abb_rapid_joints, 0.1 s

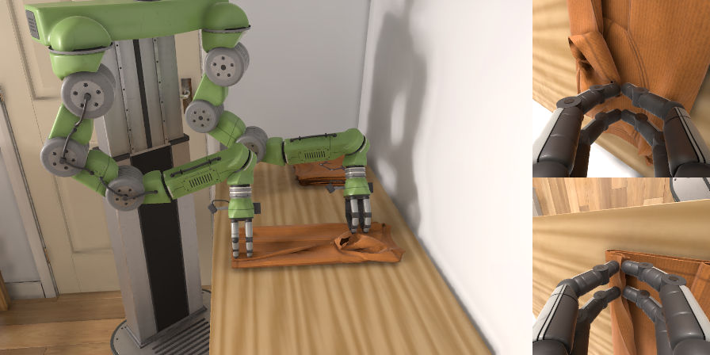R joints -64 -29 62 71 98 138 39, 330 44 812, 38 -28 -88, -71 52 -47, 1, tips 19 -9 146, 18 8 145, -18 8 145, -18 -8 146. L joints 42 -27 69 58 70 -113 -38, 469 365 817, 45 -33 -83, -67 50 -55, 0, tips 19 7 146, 18 -8 145, -18 -5 145, -18 6 145. Torso joints 671. Base. Camera 1112 -545 1554, -67 58 -46, 65 76 0
T_ROB_R: MoveAbsJ [-63.7,-28.7,62.2,71.5,98.4,138.0,39.3], vmax, fine, tool0;
T_ROB_R: g_MoveTo 0.9;
T_ROB_R: Set_thumb [18.5,-8.6,146.0];
T_ROB_R: Set_index [18.4,8.2,144.7];
T_ROB_R: Set_middle [-18.4,8.4,145.3];
T_ROB_R: Set_ring [-18.4,-8.1,145.7];
T_ROB_L: MoveAbsJ [42.0,-26.6,68.8,58.3,69.7,-112.6,-38.0], vmax, fine, tool0;
T_ROB_L: g_MoveTo 0.0;
T_ROB_L: Set_thumb [18.8,7.1,145.6];
T_ROB_L: Set_index [18.4,-8.5,145.2];
T_ROB_L: Set_middle [-18.4,-5.4,145.3];
T_ROB_L: Set_ring [-18.4,6.3,144.7];
Set_torso [671.4];
Set_base [0.0,0.0,0.0];

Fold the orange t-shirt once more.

T_ROB_R: MoveAbsJ [-64.0,-28.9,62.9,71.2,97.7,138.8,38.8], vmax, fine, tool0;
T_ROB_R: g_MoveTo 42.5;
T_ROB_R: Set_thumb [18.5,-30.6,146.1];
T_ROB_R: Set_index [18.4,30.7,146.3];
T_ROB_R: Set_middle [-18.4,31.3,145.9];
T_ROB_R: Set_ring [-18.4,-31.4,146.2];
T_ROB_L: MoveAbsJ [42.2,-26.9,69.4,58.4,70.2,-113.4,-37.5], vmax, fine, tool0;
T_ROB_L: g_MoveTo 41.3;
T_ROB_L: Set_thumb [18.3,30.2,146.3];
T_ROB_L: Set_index [18.4,-29.9,146.3];
T_ROB_L: Set_middle [-18.4,-27.9,146.4];
T_ROB_L: Set_ring [-18.4,27.6,146.6];
Set_base [0.0,-0.1,0.0];
